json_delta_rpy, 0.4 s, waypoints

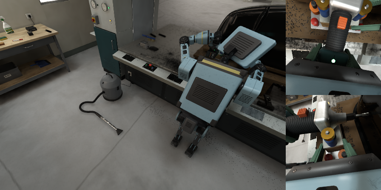R 632 108 309, -2 78 -62, 100 2 0, 56. L 520 176 342, 31 -3 -95, -11 -99 0, 70. Base. Camera -1038 -113 1046, 56 45 -70, 64 -77 1

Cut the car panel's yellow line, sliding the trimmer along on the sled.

{"right": {"position": {"x": 2.1, "y": -17.0, "z": -1.0}, "rotation": {"roll": -0.3, "pitch": 0.4, "yaw": -0.3}, "grip": 0.15}, "left": {"position": {"x": 3.1, "y": -12.7, "z": 2.0}, "rotation": {"roll": 0.1, "pitch": -0.1, "yaw": -0.1}, "grip": 0.55}, "base": {"forward": 0.1, "left": 0.1, "turn_left": 0.0}}
